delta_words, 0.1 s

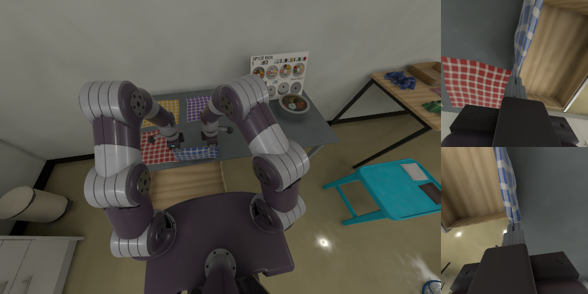R -44 653 416, 0 100 1, -17 -1 98, 3. L -216 653 392, 1 100 0, 17 0 -99, 3. Base. Head -10 58. Camera 1583, 0 85 53, 100 0 0

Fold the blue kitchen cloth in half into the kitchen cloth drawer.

R left 10 down 12 near 25 tipaway 0 open 3 L left 10 down 12 near 26 tipaway 0 open 2 B500500500
